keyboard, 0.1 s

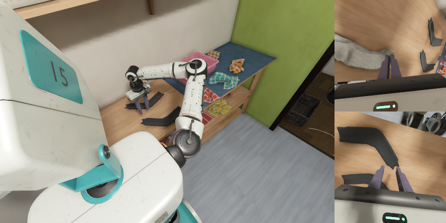R -201 662 607, 0 100 0, -74 0 -67, 40. L -413 708 377, 24 84 48, 36 -54 76, 6. Base. Camera 773, -7 75 66, 100 9 0

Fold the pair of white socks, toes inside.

L> a2 f2 s6 i2 e1 l1 x1
